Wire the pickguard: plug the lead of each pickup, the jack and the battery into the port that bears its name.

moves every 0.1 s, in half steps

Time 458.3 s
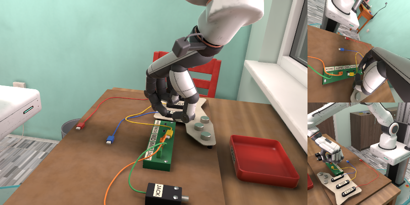C523 R514563383512599503431506572009t525545655i525589656m509562605r486557593l470555585e436467385

R503506506481476518500
R501506507481476518500
R501508507481476515500
R501508507481476515500
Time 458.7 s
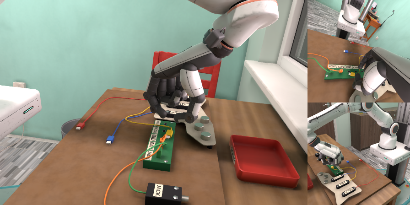C523 R514565384501600492420506559009t525545655i525589656m509562605r486557593l470555585e445475390

R501506504479476515500
R501508504476476515500
R500508506477478514500
R500508506477478514500
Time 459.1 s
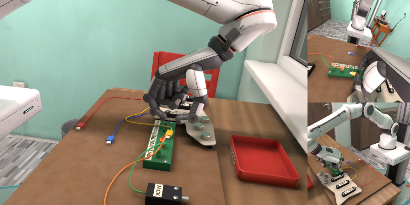C523 R514567385491596473409503541009t525545655i525589656m509562605r486557593l470555585e451484397

R499508504476476512500
R499510504477478511500
R500512503484486507500
R499514501493494504500
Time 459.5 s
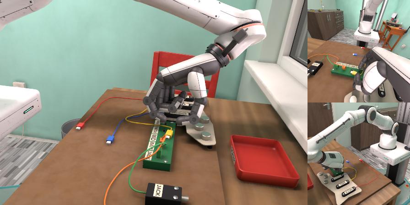C523 R514569385489590457403501526009t525545655i525589656m509562605r486557593l470555585e454489404

R497508500
hold
hold
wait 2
R497500497
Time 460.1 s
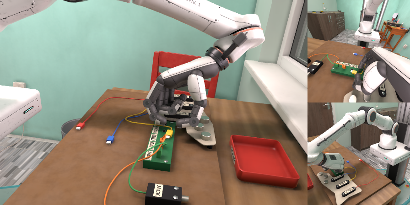C523 R514571385488589456403500526009t525545655i525589656m509562605r486557593l470555585e454490404

R496500496
hold
hold
hold
R497500497500498500500
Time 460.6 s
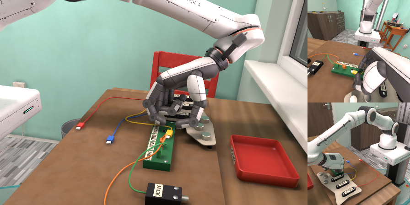C523 R514571384489589456403500525009t525545655i525589656m509562605r486557593l470555585e454490404

R496502496
R494506494500498500500
R494506491500496500500
R494506491500496500500
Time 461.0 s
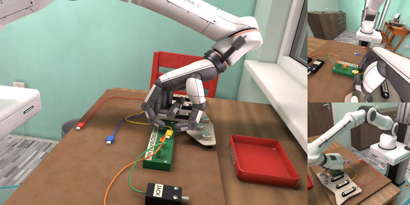C523 R513572383489589456403500523009t525545655i525589656m509562605r486557593l470555585e454489404

R496506493
R497504497
R497504500
R497504500
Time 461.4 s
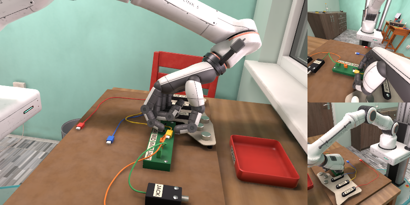C523 R513574383490589456403500523009t525545655i525589656m509562605r486557593l470555585e454489404

R499504499
R499504499
R499504499
R497504500
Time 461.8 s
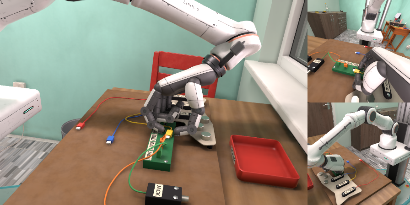C523 R513575383490589456403500523009t525545655i525589656m509562605r486557593l470555585e454490404

R497504500
R499498499
hold
Ri500500502
hold
Ri499500501
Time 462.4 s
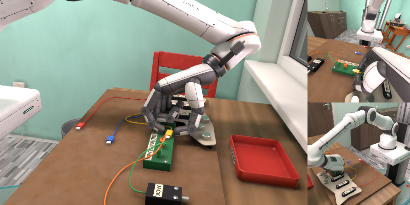C523 R513575383490589456403500523008t525545655i525588657m509562605r486557593l470555585e454490404

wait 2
R497498500
R497496500
Ri500501501
Ri500501500
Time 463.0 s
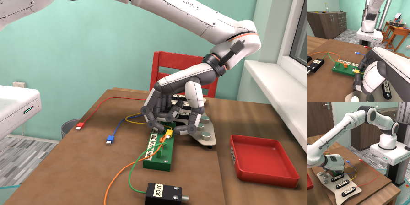C523 R513574383490589456403500523009t525545655i525589657m509562605r486557593l470555585e454490404

Ri500500499
hold
Rt500504500i501495500
Rt500505500
Ri501495500
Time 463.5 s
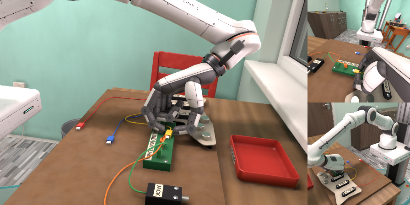C523 R513574383490589456403500523004t525548655i526586657m509562605r486557593l470555585e454490404

Rt500503500i500494500
Rt500502500
Rt500498499i500499499
Rt500502498i500497497m500500499r500500499l500500498
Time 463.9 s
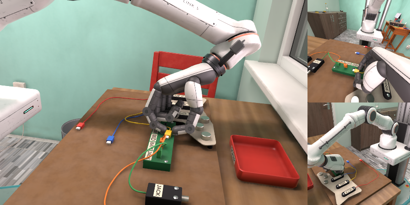C523 R513574383490589456403500523001t525549655i526582658m509562605r486557593l470555585e454490404

Rt500506496i501494496m500500495r500500496l501500496
Rt501509496i501493496
Rm500500495r500500496l501501496
Rt501508497i501492497m500500496r500500496l501501496
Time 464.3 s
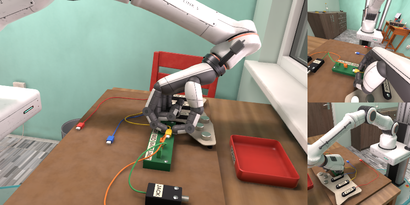C523 R513574383490589456403500523000t524551653i526581656m509562600r486557589l470556581e454490404

Rm500500496r500501496
Rm500500496r500501496l500501497
R497496497m500500496r500501496l500501497
R496486499504502499500m500500496r500501496l500501497
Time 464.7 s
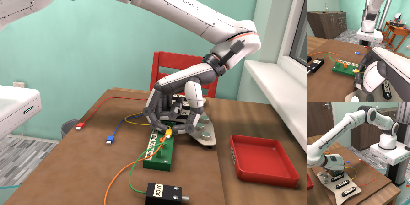C523 R513574383490589456403500523000t524551654i526580656m509562595r486558584l470557576e454489404

R494476500511506494500m500500496r499501496l500501497
R493476498520514492500
R493480496526518489500m500501497r499502498l500501498
R492482494530520488500
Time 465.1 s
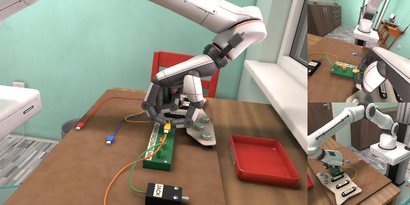C523 R512570383492595469405502531000t524551654i526580656m509562591r486559581l469559573e451483399

R492482497530520485500
R492484497528520486500m500501499r500502499
R490486498527520485500
R489488497526522483500
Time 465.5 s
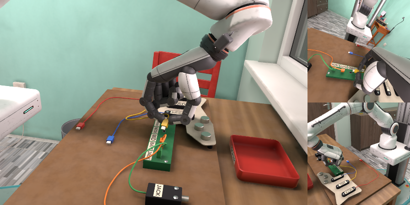C523 R512567384500599490411505546000t524551654i526580656m509564589r486561580l469559572e444474392

R489486497527522482500
R490488498524520482500
R490490498524522482500
R490490498523522480500
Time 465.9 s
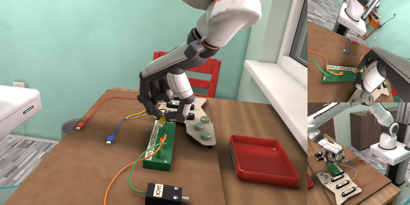C523 R511565384514599507421507561000t524551654i526580656m509564589r486561579l469559572e435465386

R489490497521522479500
R489492497521524479500
R490494498519524479500
R490494498519524479500
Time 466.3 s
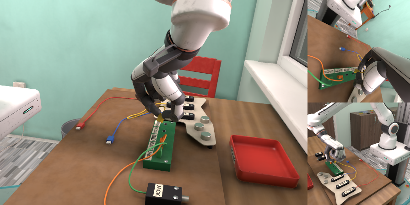C523 R510563384532593518434508575000t524551654i526580656m509564589r486561579l469559572e425457382

R489494497517524478500
R490496496514526478500
R490496498514526478500
R492496500513526479500
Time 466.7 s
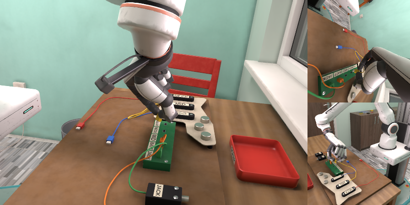C523 R510562383551584520452508587000t524551654i526580656m509564589r486561579l469559572e415451381

R493498498513528479500
R493500498512528478500
R492502497509528477500
R494502497507528479500
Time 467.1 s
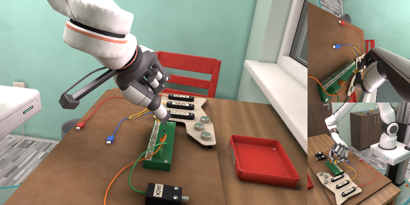C523 R509561382568572513474507596000t524551654i526580656m509564589r486561579l469559572e406447383

R497502497507530482500
R499504496507532482500
R499506496504530482500
R499510493502528484500
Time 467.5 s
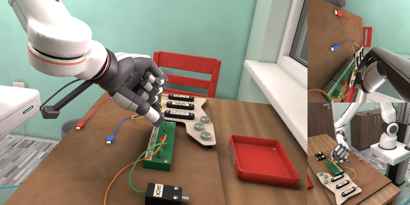C523 R510562380579562499498504600000t524551654i526580656m509564589r486561579l469559572e400444385

R502512490502522487500
R506514489502512493500
R507512490
R504506496
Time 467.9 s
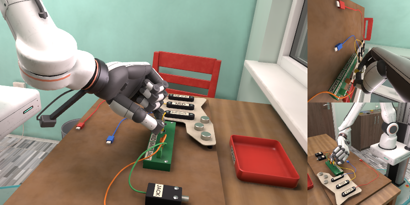C523 R511565377581558491509503600000t524551654i526580656m509564589r486561579l469559572e400444384

R500500500
hold
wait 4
R501498501
hold
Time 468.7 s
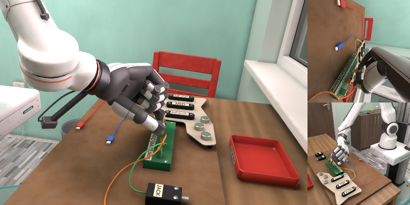C523 R512565377581557491509503600000t524551654i526580656m509564589r486561579l469559572e401445384

hold
hold
R497502500497500500500
R499502499496502499500
R499502499496502499500
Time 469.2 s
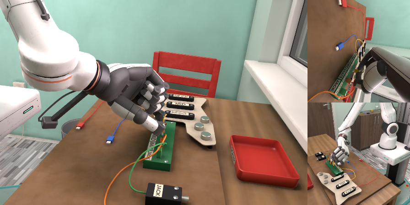C523 R512566377582557489509505599000t524551654i526580656m509564589r486561579l469559572e401444384

R499502499496502499500
R499504499494502497500
R497504497493504498500
R497504497493504498500
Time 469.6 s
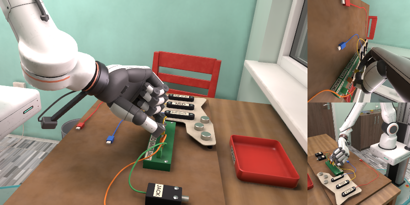C523 R512567376582555485512509599000t524551654i526580656m509564589r486561579l469559572e400444385

R499502499
R499500499497500500500
hold
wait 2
R500500500
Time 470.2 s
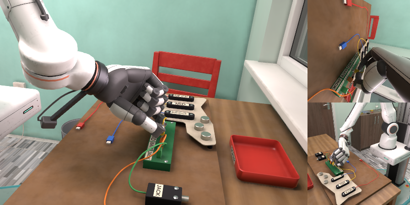C523 R511567376582555484512511599000t524551654i526580656m509564589r486561579l469559572e400444386

R500502500
R500502500
R500502500
hold
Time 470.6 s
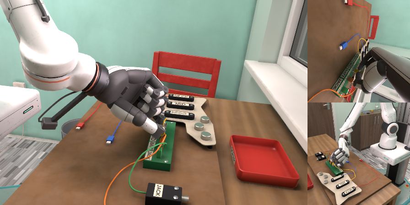C523 R512568376582555484512511599000t524551654i526580656m509564589r486561579l469559572e400444385

R499500501
hold
R499502499501498499500
hold
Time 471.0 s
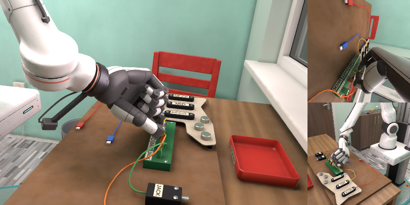C523 R512568376582555485511511599000t524551654i526580656m509564589r486561579l469559572e401444385

R499500496500502500500
R500500497500506500500
R500502500
hold
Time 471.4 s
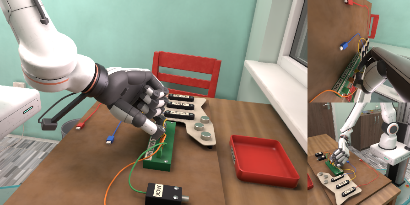C523 R512568376582555483513511599000t524551653i526580656m509564589r486561579l469559572e401444385

R499502501500498500500
R499504501
hold
hold
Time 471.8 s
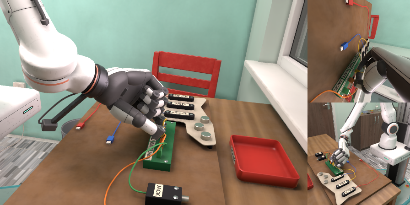C523 R512568376582555484513511599000t523551653i526581656m509564589r486561579l469559572e401444385

Rt502511496i502489494m500500501
Rt504519491i504481489m500500502r500500501l501500501
Rt505526487i505475484
R500504497
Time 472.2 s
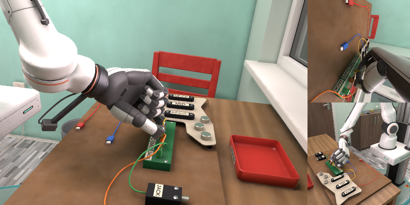C523 R512568376582555484513511599000t523551653i526580656m509564590r486561580l469559573e401444385

Rm500500499r500500499
R499506499i505474483l500500499
R499508499
hold
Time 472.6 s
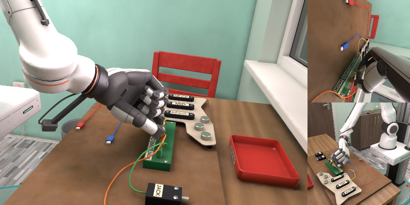C523 R512568376582555484513511599000t522552653i526581657m509564589r486561580l469559572e401444385

hold
R500506497503500500500
R499506496506502500500
R500506494506502500500
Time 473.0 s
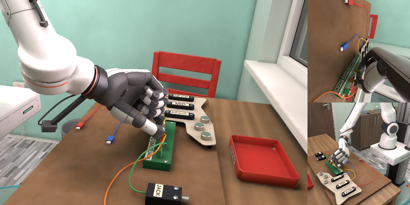C523 R512568376582555484513509599000t522552653i526581657m509564589r486561580l469559572e401445385

R500506494507502502500
R500508494507502502500
R500508494506502500500
hold
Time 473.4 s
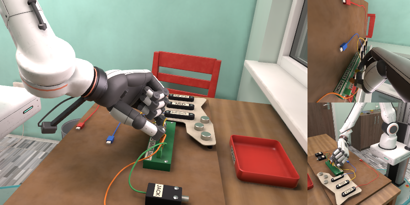C523 R512568376582556486514504599000t522553653i526581657m509564589r486561580l469559572e402445384

hold
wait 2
R499506499
R499504499503502500500
R500502500
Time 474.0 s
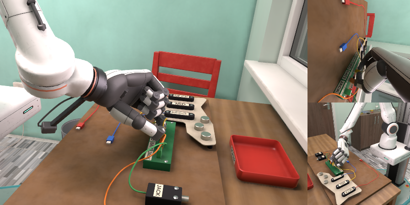C523 R512568376581556486515503599000t522552653i526581657m509564589r486561580l469559572e402445384

R500502500504502499500
R499502501504502499500
hold
R499504501
hold
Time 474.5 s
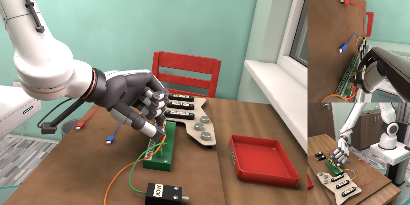C523 R512568376582556486516501599000t522552653i526581657m509564589r486561580l469559572e402445383

R499506501
hold
R499506501501500501500
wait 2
R500506500501500499500
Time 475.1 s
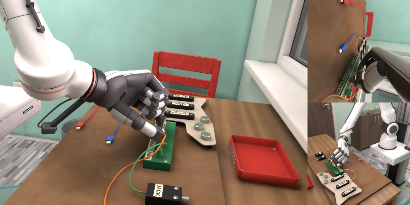C523 R512569376581557486516501599000t522552653i526581657m509564589r486561580l469559572e403445383

R500508500503500500500
R499508501503500500500
R499510501503500500500
R499510499503500500500
